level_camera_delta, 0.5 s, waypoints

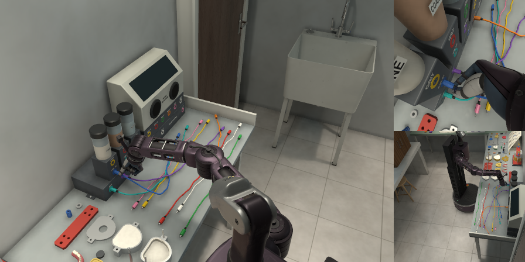R -284 910 890, -67 71 -22, 36 57 74, 0, tips 12 31 105, 15 45 106, 5 37 54, -9 35 48, -18 34 44. Base. Camera 1012, 0 62 79, 100 0 0

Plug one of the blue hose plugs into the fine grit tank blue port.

R492499498500499501500t501510497i500488496m500500499r500500499l500501499 B500500500
